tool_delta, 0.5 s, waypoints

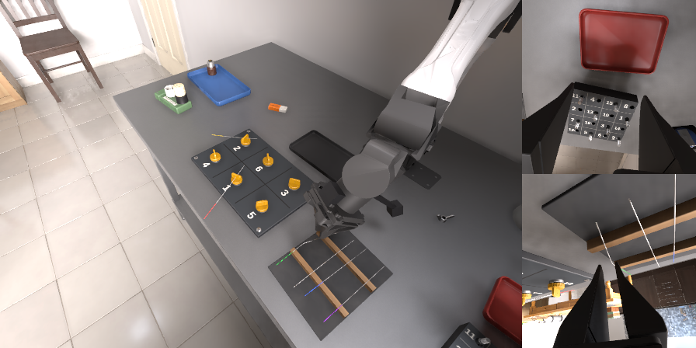R 119 453 242, -56 81 -18, 31 0 -95, 15. L 432 358 77, -4 100 1, 59 3 -81, 75. Camera 496, -1 75 66, 100 1 0

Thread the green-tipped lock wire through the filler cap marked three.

R500503520500500500500 L500499499500500499500
